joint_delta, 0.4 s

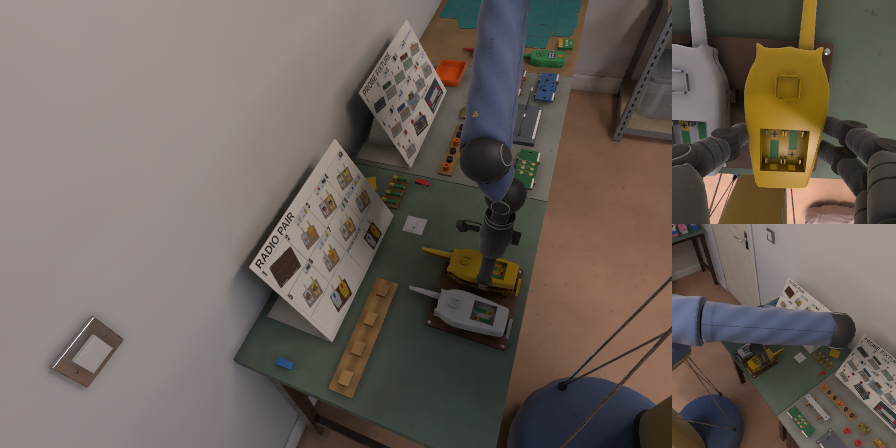R joints 77 45 -121 127 -61 -31 -93, 445 -224 62, 0 0 -100, -19 -98 0, 73, tips 0 -48 176, 15 49 178, -15 46 178. Torso joints 896. Base. Camera 541 371 979, 26 -57 -78, -96 -24 -15

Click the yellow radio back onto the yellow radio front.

R493492498493498495503485t500529493i500475496m500477496 B500500500
